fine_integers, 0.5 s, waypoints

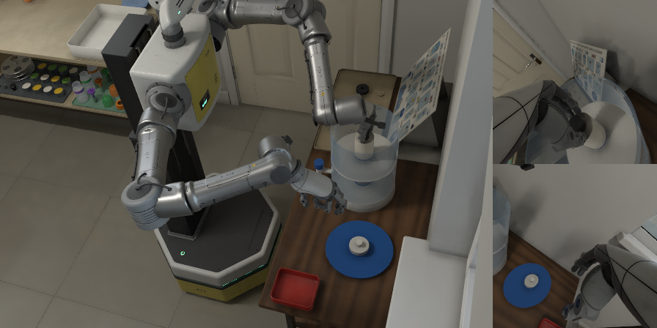R 608 -380 1099, 0 0 -100, 100 1 0, 67, tips 12 9 134, 26 92 136, 7 93 136, -11 43 71. L 659 -41 1034, -1 1 -100, -7 -100 -1, 35, tips 14 -24 134, 26 -74 136, 7 -75 136, -11 -46 61. Base. Camera 866 -1249 2382, -30 57 -76, 94 32 -13
60796,-38001,109871,22132,22280,5,6743,1178,911,13401,2579,9233,13562,725,9316,13558,-1089,4346,7092,65936,-4068,103389,-31316,1109,105,3464,1415,-2370,13417,2597,-7384,13586,690,-7524,13562,-1114,-4594,6117,0,0,0

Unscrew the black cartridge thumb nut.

60758,-37972,109916,22125,22271,6,6755,1164,920,13400,2576,9247,13562,722,9330,13561,-1105,4362,7066,65905,-4122,103444,-25878,17754,64,4391,1328,-2123,13393,2588,-8118,13588,691,-8112,13565,-1112,-4374,7042,-1,-3,-6
